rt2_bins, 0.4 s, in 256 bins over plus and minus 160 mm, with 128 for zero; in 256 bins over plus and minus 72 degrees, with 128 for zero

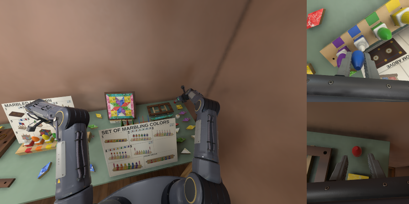R 749 -415 60, 59 13 -79, 22 -98 0, 40. L 547 485 133, 1 0 -100, 64 77 0, 24. Base. Camera 56 -18 733, 72 -16 -68, -21 -98 0

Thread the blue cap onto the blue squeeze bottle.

0 144 133 106 128 127 136 162 128 128 128 128 128 128 212 128 128 128
